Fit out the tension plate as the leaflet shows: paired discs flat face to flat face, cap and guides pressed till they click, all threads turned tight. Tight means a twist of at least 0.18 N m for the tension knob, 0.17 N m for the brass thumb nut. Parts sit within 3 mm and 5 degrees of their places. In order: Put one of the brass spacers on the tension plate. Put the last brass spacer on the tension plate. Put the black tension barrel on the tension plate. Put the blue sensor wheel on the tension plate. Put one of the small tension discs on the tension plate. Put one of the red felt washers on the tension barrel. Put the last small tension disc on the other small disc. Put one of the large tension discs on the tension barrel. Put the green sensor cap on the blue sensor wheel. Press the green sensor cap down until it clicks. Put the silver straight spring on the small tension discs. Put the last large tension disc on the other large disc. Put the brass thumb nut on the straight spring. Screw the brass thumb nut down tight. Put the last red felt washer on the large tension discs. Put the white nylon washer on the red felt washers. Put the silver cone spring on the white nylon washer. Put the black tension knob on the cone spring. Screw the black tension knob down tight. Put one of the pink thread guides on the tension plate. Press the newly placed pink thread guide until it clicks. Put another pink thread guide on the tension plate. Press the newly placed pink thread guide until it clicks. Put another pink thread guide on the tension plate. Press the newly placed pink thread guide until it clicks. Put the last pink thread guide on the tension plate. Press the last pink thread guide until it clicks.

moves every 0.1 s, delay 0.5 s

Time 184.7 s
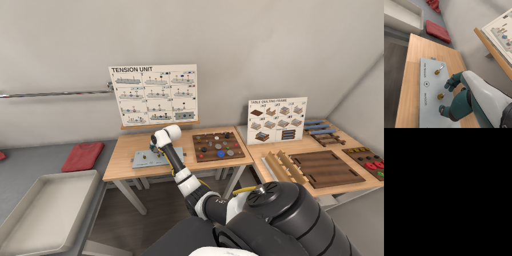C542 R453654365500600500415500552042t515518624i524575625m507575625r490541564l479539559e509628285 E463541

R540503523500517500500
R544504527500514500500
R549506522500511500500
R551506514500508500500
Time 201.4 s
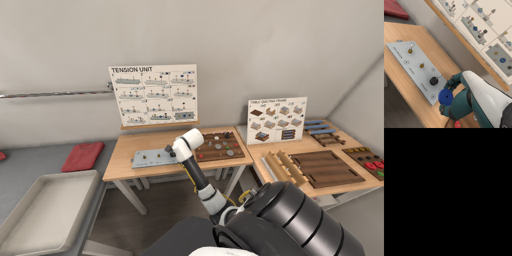C542 R484644357500600500452501588037t515520624i524572626m506572625r490543556l478542551e528635276 E463541

R465515514501481501500
R471516513501482500500
R480515510501483500500
R488513506500484501500
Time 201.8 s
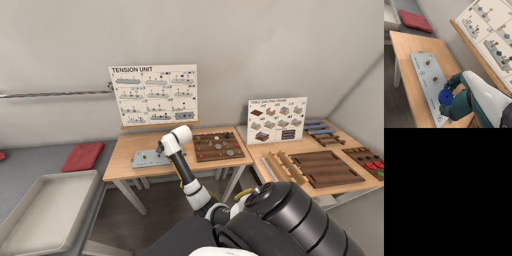C542 R465645359500600499428501569037t515520624i524572626m506572625r490543556l478542551e513631281 E463541

R496508503500490501500
hold
R500499498
hold
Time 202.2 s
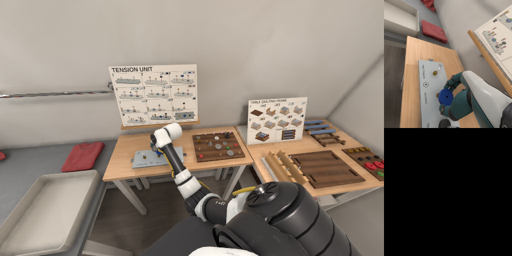C542 R451652364501600499411501546037t515520624i524572626m506572625r490543556l478542551e507626289 E463541

hold
hold
hold
hold
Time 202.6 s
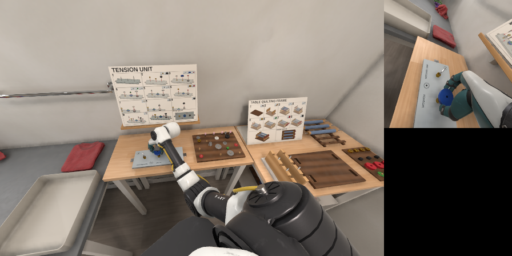C542 R449656366500600499406500535037t515520624i524572626m506572625r490543556l478542551e507625291 E463541

R501498498
hold
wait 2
R500500499
R500501499
